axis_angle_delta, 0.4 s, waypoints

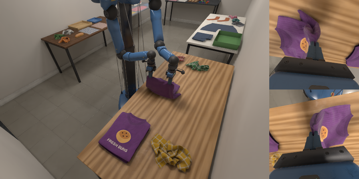R 407 -29 998, 1 1 -100, -49 87 0, 5. L 574 63 997, 0 0 -100, 48 -88 0, 4. Base. Camera 1245 -641 1798, -65 34 -68, 49 87 -4

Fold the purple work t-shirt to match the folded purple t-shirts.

right position: 0.8 -2.7 -4.0; rotation: -0.11 -0.98 -0.14 0.2; gripper: 0.0
left position: 0.8 -2.7 -4.0; rotation: -0.44 -0.90 0.03 0.2; gripper: 0.0
base: 0.0 0.0 0.0
